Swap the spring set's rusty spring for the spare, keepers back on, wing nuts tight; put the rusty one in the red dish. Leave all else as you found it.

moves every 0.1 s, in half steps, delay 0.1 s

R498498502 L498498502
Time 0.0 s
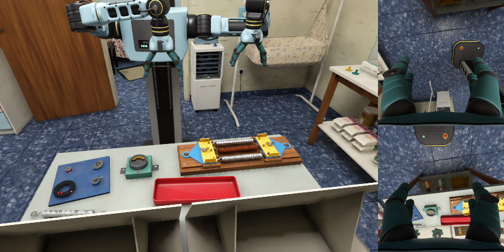C534 R474575457500600500600500500112t519434631i519566631m481566631r481434631e400531475 L560576485500600500400500500112t519566631i519434631m481434631r481566631e583554550

B503501501
B511504505
R498500500 B521509510
B532513515
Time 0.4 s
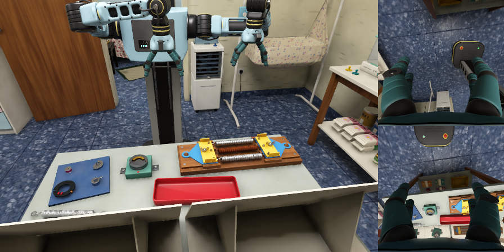C534 R475574455500600500600500501112t519434631i519566631m481566631r481434631e401531473 L561575484500600500400500499112t519566631i519434631m481434631r481566631e584554549

B541517519
B548520523
B553523525
B556524527
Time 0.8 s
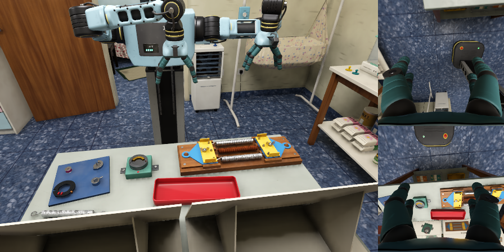C534 R489575438500600500600500506112t519434631i519566631m481566631r481434631e413531455 L574576472500600500400500493112t519566631i519434631m481434631r481566631e591554540

B556524527
B555523526
B551521524
B545519521
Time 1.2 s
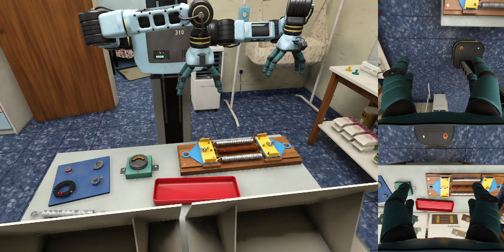C534 R509575418500600500599500514112t519434631i519566631m481566631r481434631e431531429 L590576458500600500401500486112t519566631i519434631m481434631r481566631e602554527

B536515518
B527511513
B517507508
hold
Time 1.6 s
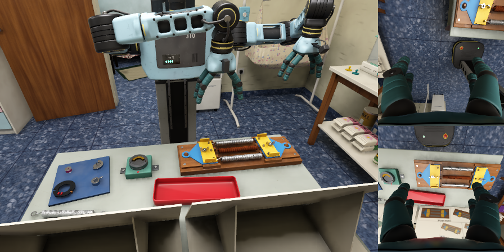C534 R521575406500600500598500519112t519434631i519566631m481566631r481434631e444530412 L601576450500600500402500481112t519566631i519434631m481434631r481566631e610554519

hold
hold
hold
hold
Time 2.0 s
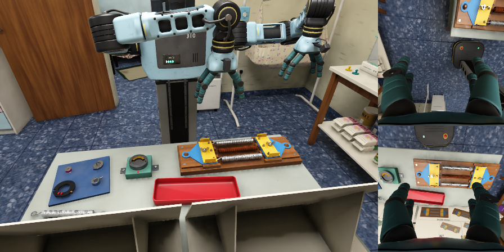C534 R521574407500600500598500519112t519434631i519566631m481566631r481434631e446530410 L601575451500600500402500481112t519566631i519434631m481434631r481566631e611554518

hold
hold
hold
hold
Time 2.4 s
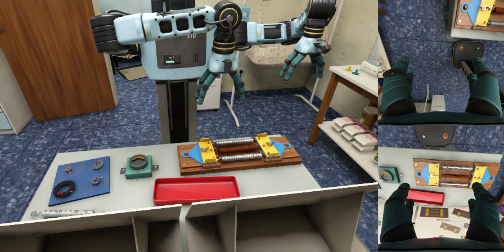C534 R522575406500600500598500519112t519434631i519566631m481566631r481434631e446531410 L601576450500600500402500481112t519566631i519434631m481434631r481566631e611554518

hold
L498502498500504500500
L497504496498512502500
L495508495499520504500e501512494
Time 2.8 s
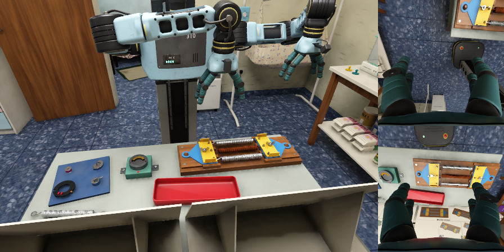C534 R522575406500600500598500519112t519434631i519566631m481566631r481434631e446531410 L601576450500600500402500482112t519566631i519434631m481434631r481566631e611554518

L493512493497530507500
L492516491495538509500
L490520488494548511500e499520496
L487524482492556512500e500526490
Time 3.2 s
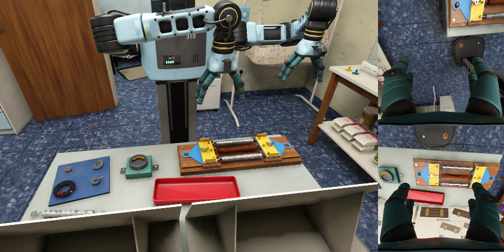C534 R522575406500600500598500519112t519434631i519566631m481566631r481434631e446531410 L601578449496600499400496499112t519566631i519434631m481434631r481566631e611556518

L484528476490566512500e501532484
L479532471488576512500e501532484
L474534468484584513500e501536480
L469534463480592514500e501532471
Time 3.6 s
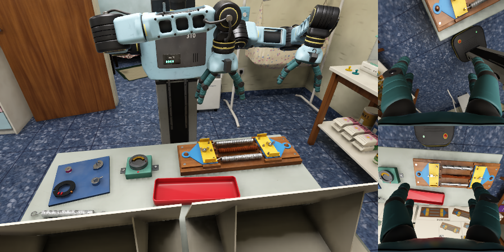C534 R522575406500600500598500519112t519434631i519566631m481566631r481434631e446531410 L598583444488599497408490537112t519566631i519434631m481434631r481566631e611560515

L462534458478600514500e503534467
L458534454474606513500e502534461
L451534450471614511500e500536455
L446532446467618510500e500532451
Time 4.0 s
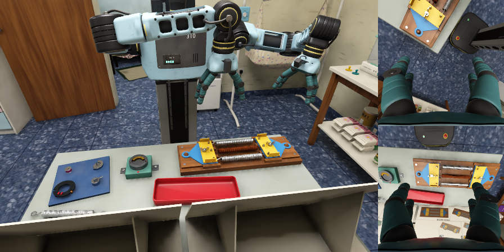C534 R522575406500600500598500519112t519434631i519566631m481566631r481434631e446531410 L593588438479598495437490577112t519566631i519434631m481434631r481566631e612565510

L442530443465624506500e501524445
L438528444462626504500e500520441
L436524444460630501500
L434522446459632499500e499506435
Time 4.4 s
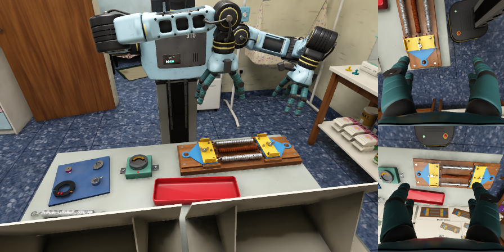C534 R522575406500600500598500519112t519434631i519566631m481566631r481434631e446530410 L583594428471595495509508599112t519566631i519434631m481434631r481566631e612569502

L436520448461632497500e499500433
L441518451462630494500e499490433
L448516456464628490500e499480437
L455514461465626488500e500468443
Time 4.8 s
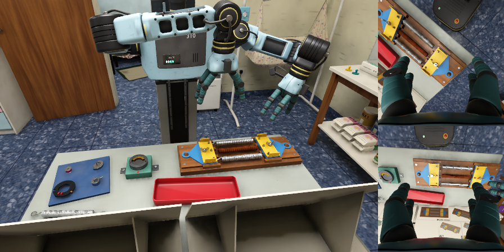C534 R522575406500600500598500519112t519434631i519566631m481566631r481434631e446530410 L573598419470595498574524563112t519566631i519434631m481434631r481566631e612570491

L464514466469622487500e502460451
L475514470471616485500e500454455
L485512474475608484500e500456462
L494512479479602481500e498456466
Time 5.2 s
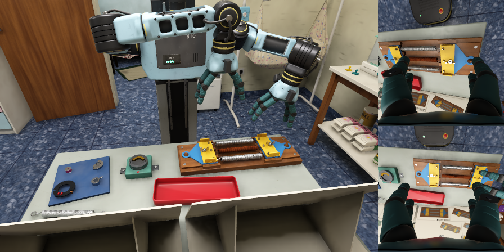C534 R522575406500600500598500519112t519434631i519566631m481566631r481434631e446530410 L568601413477597500597523497112t519566631i519434631m481434631r481566631e612564482

L501510482483594481500e500456474
L508508486486586480500e498454476
L514506487491578481500e499456482
L519506491493568483500e497462484
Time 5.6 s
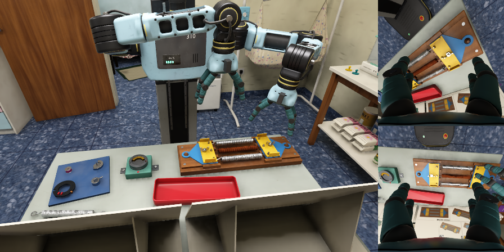C534 R522575406500600500598500519112t519434631i519566631m481566631r481434631e446531410 L568603410488599500583511446112t519566631i519434631m481434631r481566631e612557477

L521504492495558485500e498468488
Re502498502 L519502495496548487500e499472492
L518500497498540488500e497476492
L514500498498530490500e497478494
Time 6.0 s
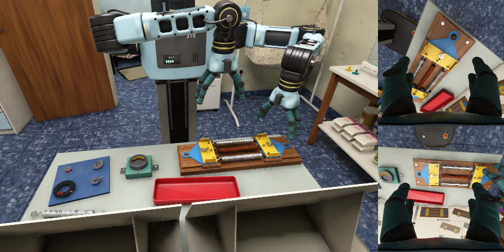C534 R522575406500600500598500519112t519434631i519566631m481566631r481434631e446530410 L572604409496600500561503421112t519566631i519434631m481434631r481566631e612551475

L510498498499520492500
L506498499499512496500
hold
hold
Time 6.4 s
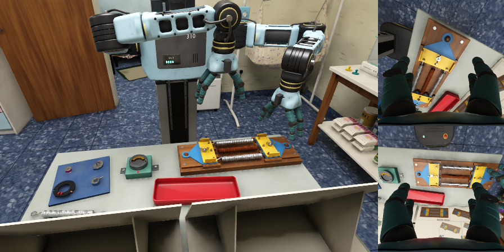C534 R522575406500600500598500519112t519434631i519566631m481566631r481434631e446530410 L574604408500600500552500414112t519566631i519434631m481434631r481566631e611548475

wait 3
L496498503
L494498503
hold
hold
L496498503
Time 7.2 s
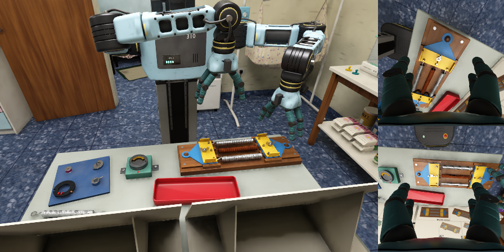C534 R522575406500600500598500519112t519434631i519566631m481566631r481434631e446530410 L574604408500600500551500414112t519566631i519434631m481434631r481566631e611548475

hold
hold
R487508496500510500500t500512500i500488500m500488500r500512500 L494500501t500488500i500512500m500512500r500488500
R476520490500524500500 L487502498
R465534484500550500500t500511500i500489500m500489500r500511500 L481506495t500489500i500511500m500511500r500489500
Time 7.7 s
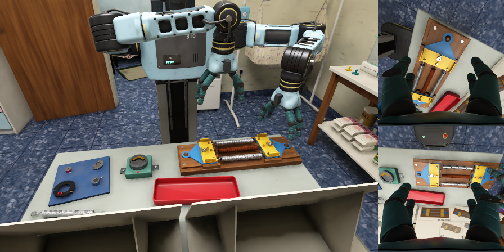C534 R522575406500600500598500518111t519437632i519564632m481564632r481436632e446530410 L574604408500600500551500414111t519564631i519436631m481436631r481564631e611548475

R458546479500574500500t500510499i500490499m500490499r500510499 L477508494t500489499i500510499m500510499r500490499
R454558477500596500500t500511500i500490500m500490500r500510500 L475512494500500498500t500489500i500511500m500511500r500489500
R454568477500610500500t500511500i500489500m500489500r500511500 L473516495t500489500i500511500m500511500r500489500
R456582481500614500500t500512500i500489500m500489500r500511500e458526489 L475522494t500488500i500512500m500512500r500488500
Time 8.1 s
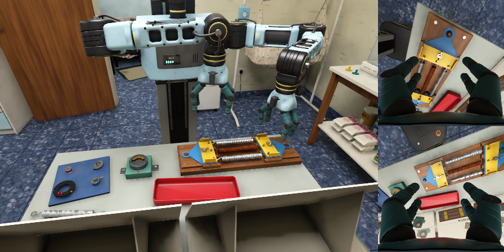C534 R515583402500600500597500475078t519454631i519548631m481548631r481452631e440533408 L570605407500600500551500414077t519546631i519452631m481452631r481548631e611549473

R460594482500612500500t500511500i500489500m500489500r500511500e462530490 L477524496t500488500i500511500m500511500r500489500
R467600485500594500500t500512500i500489500m500489500r500511500e474528492 L483524497500498500500t500488500i500511500m500511500r500489500
R474598490500574500500t500512500i500489500m500489500r500511500e483534493 L487524498t500488500i500512500m500512500r500488500
R483588495498548500500t500512500i500488500m500488500r500512500 L492520499t500488500i500512500m500512500r500488500
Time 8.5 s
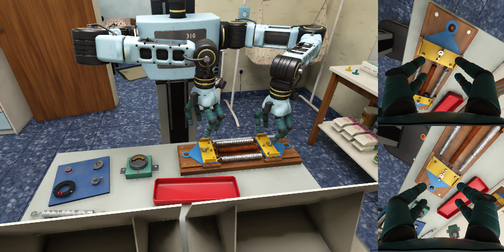C534 R509596399500600500570500428055t519466631i519537631m481537631r481463631e433537406 L567609406500600500552500414054t519533631i519463631m481463631r481537631e609549470

R487574498498530500500t500513500i500488500m500488500r500512500 L494518501t500488500i500512500m500512500r500488500
R494558499t500511500i500487500m500487500r500513500 L496514501t500489500i500513500m500513500r500487500
R496542501500506498500t500506500i500488500m500488500r500512500 L498512502t500494500i500512500m500512500r500488500
R496524503t500504500i500494500m500494500r500506500 Lt500496500i500506500m500506500r500494500
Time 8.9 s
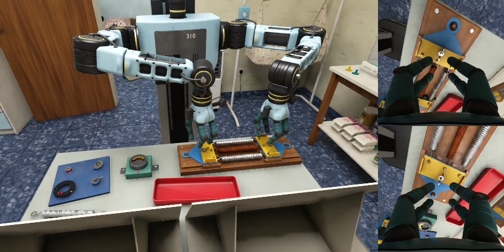C534 R507610398499600500552500414027t519481631i519524632m481524632r481476632e432542406 L566612406500600500552500415026t519519631i519477631m481477631r481523631e609551469

Rt500502499i500497499m500497499r500503499 Lt500498499i500502499m500502499r500498499
R498502502t500504499i500496498m500496498r500504498 Lt500499500i500502500m500502500r500498500
Rt500501500i500498500m500498500r500502500
Li500502500m500502500r500498500
hold
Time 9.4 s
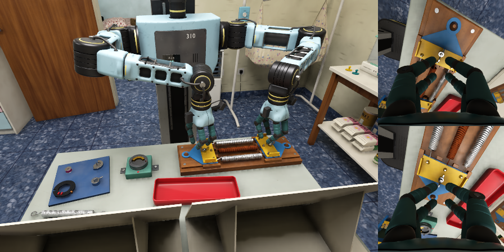C534 R507613398500600500551500414013t519486631i519515631m481515631r481485631e432544405 L566613406500600500552500415015t519515631i519484631m481484631r481516631e609551469

Rt500499500
hold
R494498503
hold
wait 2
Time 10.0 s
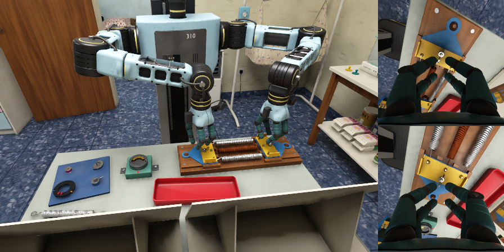C534 R507613398500600500551500414015t519485631i519516631m481516631r481484631e432544405 L566613406500600500552500415014t519515631i519485631m481485631r481515631e609551469

hold
R498516500500502500500 L496514501498502500500
R498532500 L496530499
R498542500 L496540501
R500540500500494500500 L500538500500492500500
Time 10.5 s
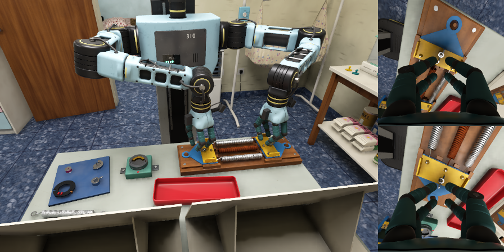C534 R507616398500600500550500414015t519485631i519516631m481516631r481484631e432545405 L566616406500600500552500414014t519515631i519485631m481485631r481515631e609552469

R503528495500452500500e514512500 L503524495500450500500
R510514490500402500500e518506501 L510512490500402500500
R516504489500364500500 L516504489500364498500
R519500491500348500500 L521500490500348498500e500496498
